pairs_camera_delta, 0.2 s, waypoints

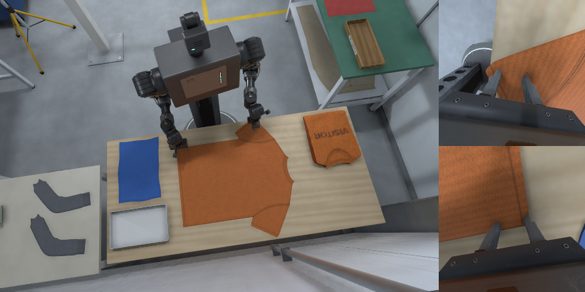R -245 20 1670, 5 32 94, -99 15 0, 50. L 225 -135 1699, 5 32 94, 14 93 -33, 44. Base. Camera 1590, -5 -32 -95

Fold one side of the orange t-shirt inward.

R: position x=+0 y=+0 z=+0 | L: position x=+0 y=+0 z=+1
